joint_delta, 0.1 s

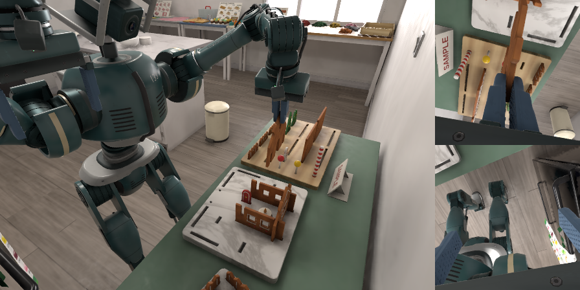R joints 157 55 -106 112 -39 112 -118, 270 -239 393, 0 0 -100, 0 -100 0, 110. L joints 127 27 -110 86 115 -105 -27, 462 176 283, -4 26 -96, -98 -18 -1, 6. Torso joints 364. Base. Camera 700 -355 573, -53 64 -55, 77 64 -1

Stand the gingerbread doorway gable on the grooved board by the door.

L484428513478523518551494
